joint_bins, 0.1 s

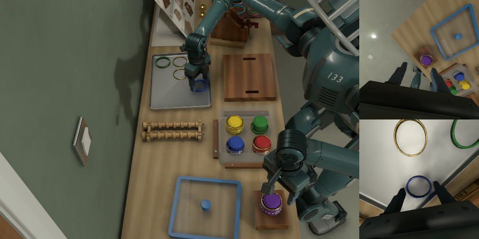R joints 111 71 -118 110 -85 79 -83, 409 -350 24, -1 3 -100, -87 -49 -1, 72. L joints 133 52 -112 90 -65 103 -130, 450 309 247, -1 0 -100, 25 -97 0, 60. Torso joints 255. Base. Camera 816 716 1209, -17 -60 -78, -92 37 -8

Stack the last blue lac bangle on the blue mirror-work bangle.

129 128 125 128 128 126 128 167 128 128 128 128 128 128 128 140 128 128 128 128
